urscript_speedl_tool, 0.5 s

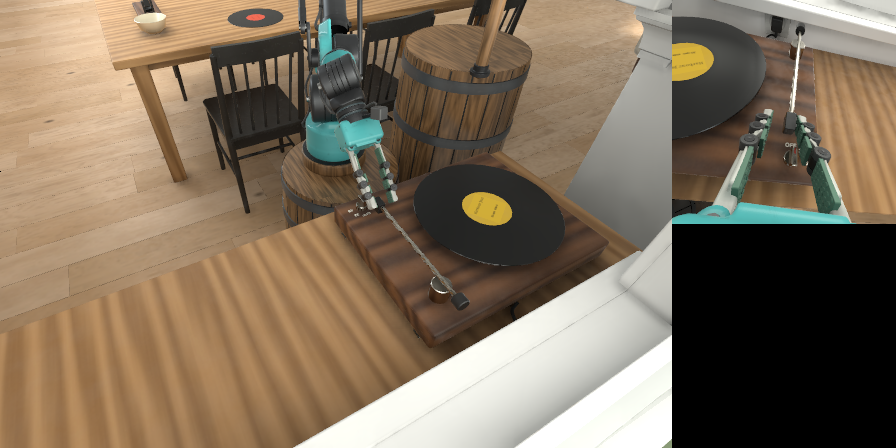R 90 518 585, 32 65 -69, -90 0 -43, 34. Camera 630, 0 72 70, 100 0 0

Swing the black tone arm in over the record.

speedl(in_tool([0.009, -0.095, 0.010, -0.32, 0.00, 0.26]), a=5)
rq_move(180)
